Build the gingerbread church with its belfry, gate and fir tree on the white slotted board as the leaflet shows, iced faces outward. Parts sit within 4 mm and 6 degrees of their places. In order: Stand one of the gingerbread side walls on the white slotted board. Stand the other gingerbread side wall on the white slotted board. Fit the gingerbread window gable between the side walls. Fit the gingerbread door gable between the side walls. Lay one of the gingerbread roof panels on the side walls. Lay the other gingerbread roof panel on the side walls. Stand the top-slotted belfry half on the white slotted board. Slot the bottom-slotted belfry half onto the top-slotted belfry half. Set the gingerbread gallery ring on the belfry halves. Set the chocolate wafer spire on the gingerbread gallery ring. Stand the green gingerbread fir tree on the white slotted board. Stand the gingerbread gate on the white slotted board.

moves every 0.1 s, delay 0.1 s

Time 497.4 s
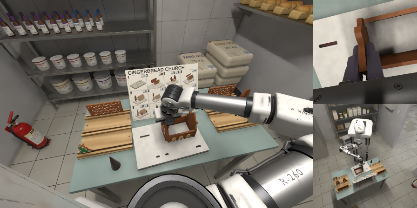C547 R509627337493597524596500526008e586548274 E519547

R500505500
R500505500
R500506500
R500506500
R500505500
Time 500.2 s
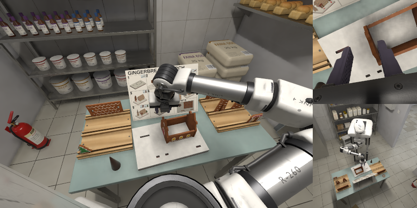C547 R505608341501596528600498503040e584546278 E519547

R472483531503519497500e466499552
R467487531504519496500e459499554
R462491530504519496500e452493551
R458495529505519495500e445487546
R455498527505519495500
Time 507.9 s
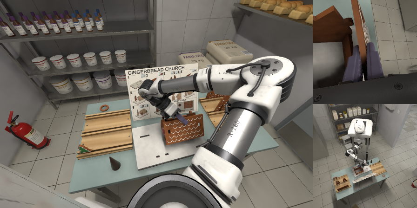C547 R533619331573563475522443421008e561542306 E519547

hold
R499500502
R498500504e493494503
R498501504e490491504
R499502504e491491503
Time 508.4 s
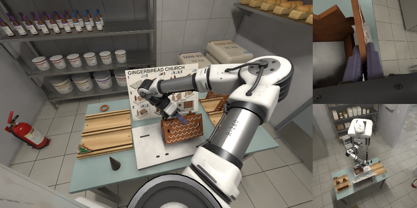C547 R533620332573564475522443421008e559540307 E519547

R499503504
R499503505
R499503505
R499502504
R498502503
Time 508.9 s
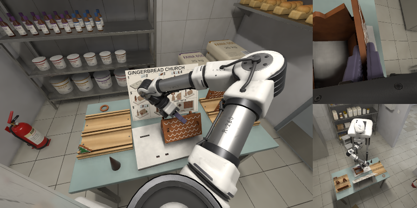C547 R532621334573564475522443421008e558540309 E519547

R498502503
R499502504
R500502504
hold
hold
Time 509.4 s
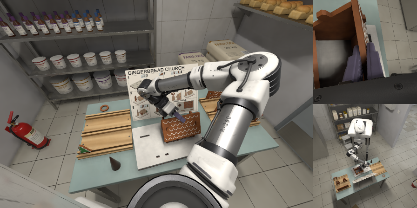C547 R532623336573564475522443421008e557542310 E519547

R499500500
hold
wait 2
R500500500500500500524
hold
hold
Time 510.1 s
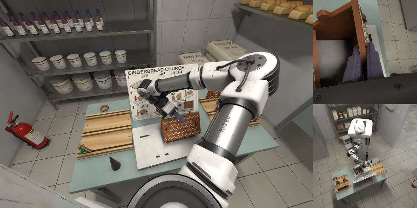C547 R531623336573563475522443421008e557542310 E519547

hold
hold
hold
hold
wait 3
R491493503500500500511
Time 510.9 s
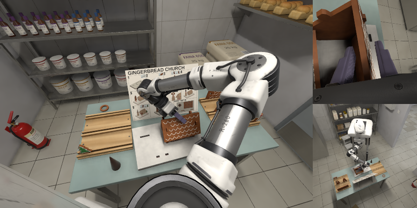C547 R531623336573563475522443421032e557542310 E519547

R483485506
R484484508501500500500
R492486508502501501500
R506484513505501503500
R520480521509501505500
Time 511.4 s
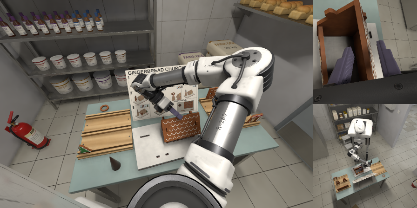C547 R526617339573564475522444420043e553539311 E519547

R532479527511501506500
R538481531510502505500
R541483535509502504500
R541486536509501503500
R542489537510501503500
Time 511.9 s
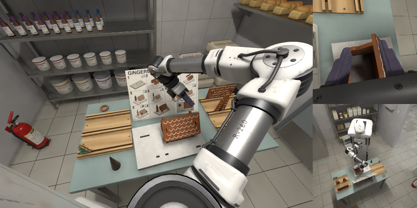C547 R541607353566574484524460411043e562533301 E519547

R542492538510501502500e515512493
R542496539509501501500e516522498
R541500539509500501500
R541503540510500500500
R540505541510501500500
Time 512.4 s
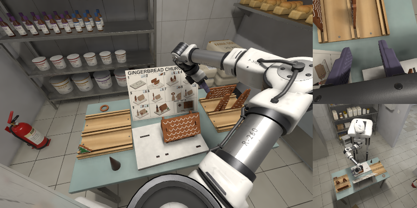C547 R563603373562578495523476406043e568539297 E519547

R539509541511501500500
R539513541511500499500
R539516540511500499500
R538519538510500499500
R536525535508500499500
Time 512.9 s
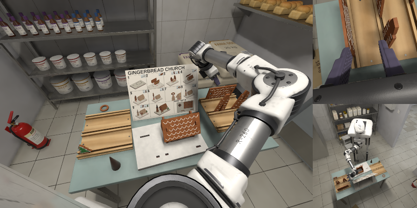C547 R584608394562578509521494403043e569548302 E519547

R534529531
R528528521
R520524512
R510515505
R503506502
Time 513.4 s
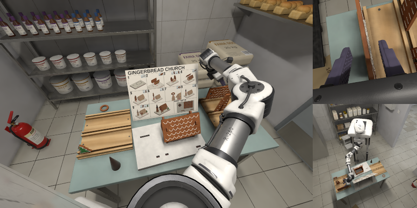C547 R600620407563577513521500402043e565561310 E519547

hold
hold
R503506501
R507511501
R509514502501500501500
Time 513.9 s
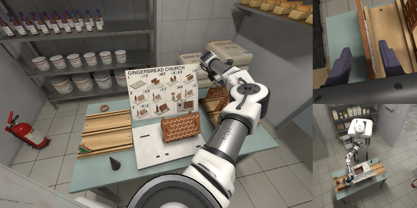C547 R602623408563576514521500402043e565563311 E519547

R510513502
R509512502
R508510502
R507509502
R506508501
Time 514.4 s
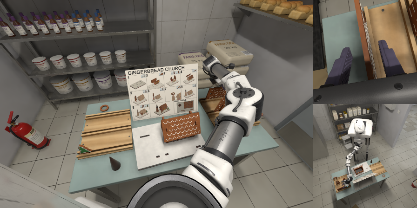C547 R607630409562577515521501402043e564568312 E519547

R503505500
R501502500
hold
R500500500500500500465
hold
hold
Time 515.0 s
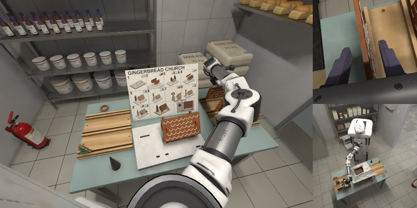C547 R608631409562577515521501402043e564569312 E519547

hold
hold
hold
hold
hold
R500486501
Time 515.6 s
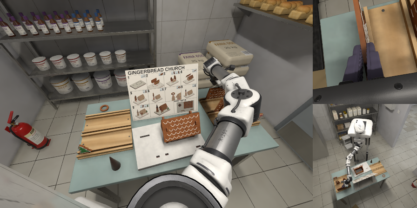C547 R608631409562577514521501402008e564569312 E519547

R499472500500499500500
R495459497499495500500
R489456493497490501500
R485456490496485501500
R482461489495482501500
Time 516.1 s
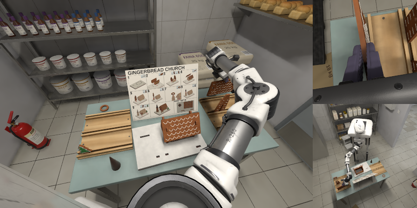C547 R605614408560578519531499405008e567560308 E519547

R481464488494481501500
R479465489495481502500
R478465488495481502500
R476466487495480502500e511484476
R474466486496480502500e514493475
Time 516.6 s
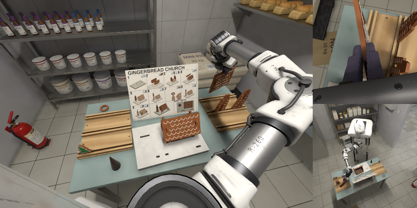C547 R594596401550581531561492421008e574546295 E519547

R474466485497480502500e516503477
R473467485497480502500e512499479
R472468485497480501500e508495481
R470469485498480501500e508499484
R470471485498480502500e508503487
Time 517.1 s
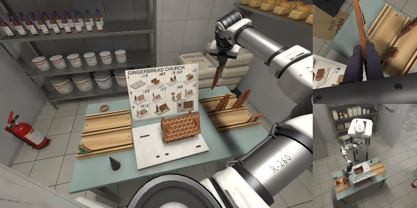C547 R578576393533584543587490452008e581543281 E519547

R470473485498480502500e507502487
R470475485499480501500
R469478485499480501500
R470480485500480501500
R470483487500480502500
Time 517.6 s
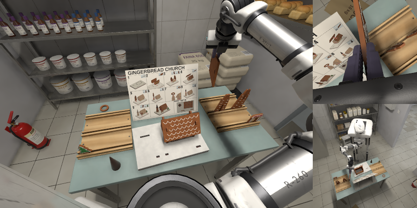C547 R564565385517585549598491482008e584543276 E519547

R471485487501480502500
R471488488501480501500
R472491488502480501500
R473495488502480501500
R474498489502480500500
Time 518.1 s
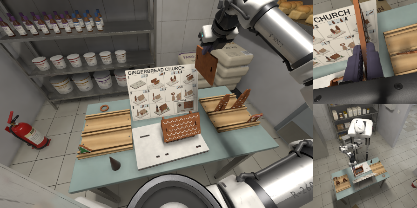C547 R549559378497584554598492518008e586545272 E519547

R475501490503480500500
R476504491504480501500e506514495
R478507491504480501500
R479509491504480500500
R480513492504480500500
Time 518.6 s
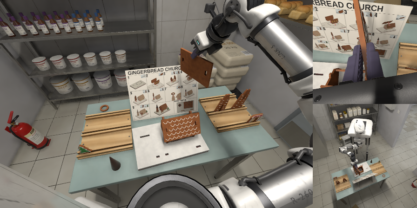C547 R537560373477581555585490551008e589553270 E519547

R481516492504481500500
R483518493505481500500
R485519493505480500500
R486522494505480499500
R487524494506481499500
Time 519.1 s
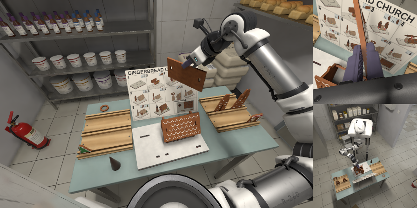C547 R528569369458576550562484577008e591566271 E519547

R489525494506481500500
R491526494506481500500
R492528494506481499500
R492529493506481499500
R494529493506481499500
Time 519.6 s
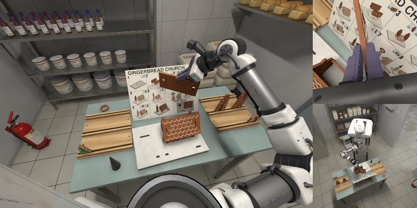C547 R522585366442571540529472592008e591586271 E519547

R496530493506481499500
R497530492506481499500
R498529491506481499500
R500529489506481498500
R501529488506482498500
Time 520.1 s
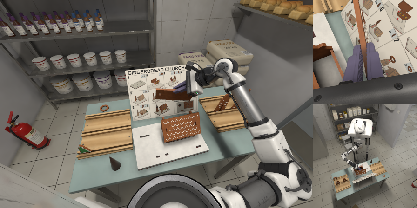C547 R521599362433569528500462593008e589598270 E519547

R503530484505483499500
R504529480504486499500
R506523477503492499500
R506516477501496500500
R504508485
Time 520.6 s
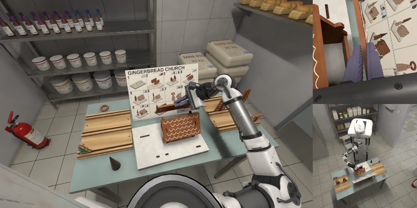C547 R523613352429569517478455587008e587609264 E519547

R501503494
hold
hold
R501500499
R502500497500500499500
R502501496
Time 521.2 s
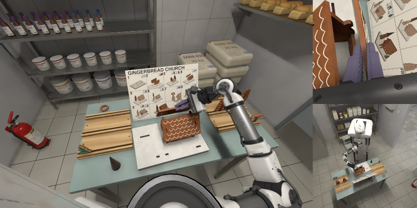C547 R523615350429568516477456587008e587612260 E519547

R501501496501500500500
R501502495
R502502495
R502502495
R501502496
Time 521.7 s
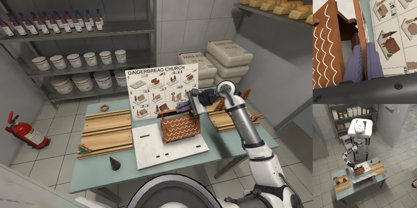C547 R524616347429569517477455586008e587613258 E519547

R501502496
R501501496
R501501496
R500502496
hold
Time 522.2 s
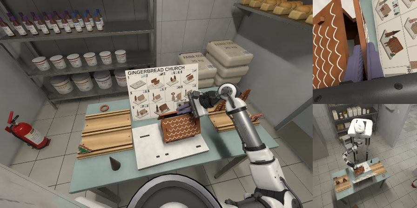C547 R525617345429569517477455586008e586614255 E519547

R500500499
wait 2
R501500500500500500505
hold
R500500500
hold
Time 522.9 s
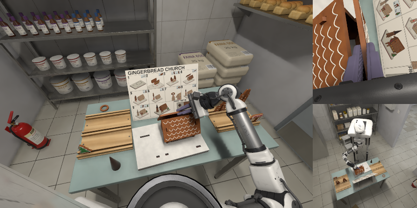C547 R525617345429568517477455586008e586614255 E519547

hold
hold
R501499500
R503498499
R504496499
R505495499
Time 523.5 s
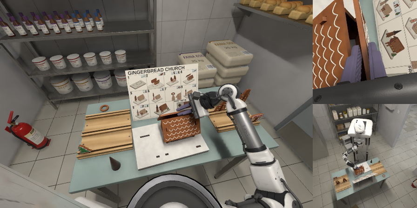C547 R525616344429569516477455586013e586614255 E519547

R506494499
R507493498
R506493498
R506495499
R504497499
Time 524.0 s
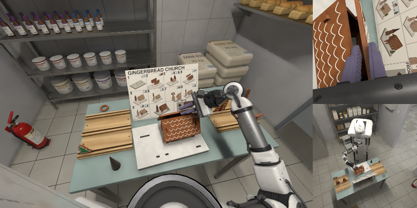C547 R528613344429568517477455586013e587612254 E519547

hold
R501499500
hold
R500500500
R500497503499500499500
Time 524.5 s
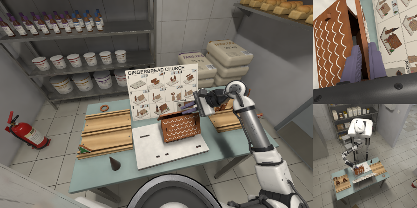C547 R530612343429569517477455586013e588612254 E519547

R502490508497500497500
R502487514494501494500
R498489518490501491500
R493495520488502489500
R489501521488502488500
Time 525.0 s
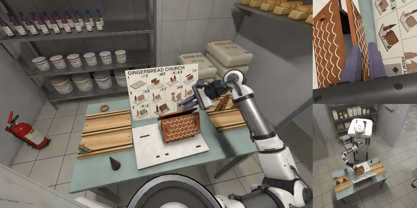C547 R530608349435575511474465590013e590602263 E519547

R487511519488502488500
R485521516488502487500
R485529511489503488500
R487533505491502490500
R493530498494502493500
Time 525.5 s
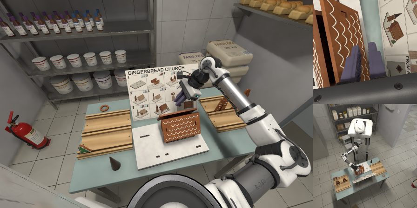C547 R523615357453588495473491596013e587589281 E519547

R497519494
R500509492500500499500
R502504493
R502503494
R501502495
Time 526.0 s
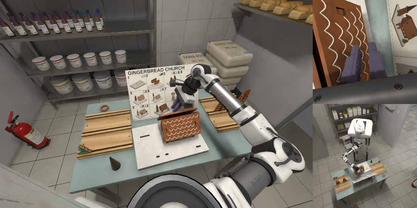C547 R521625355459591491474498597013e586591282 E519547

R501502495
R501501496
R501501498
hold
hold
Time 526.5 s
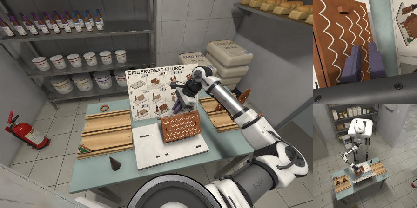C547 R522626353459591491474498597013e587591280 E519547

hold
R499495506500501500528
R498490513500503500500
R501488514499508501500
R506489512499514501500
R510490510500518501500
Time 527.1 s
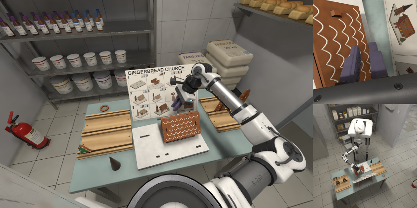C547 R522622357457590493482499598030e586589282 E519547

R511491509500519502500
R512491509500519502500
R513491509500520502500
R515491509500520501500
R516491509500520502500
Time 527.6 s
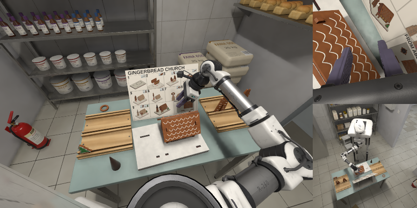C547 R527617362455589507513499599041e589588277 E519547

R517491508500520502500
R519492508500519501500
R520492509500519501500
R521491509500520501500
R523491509501520501500
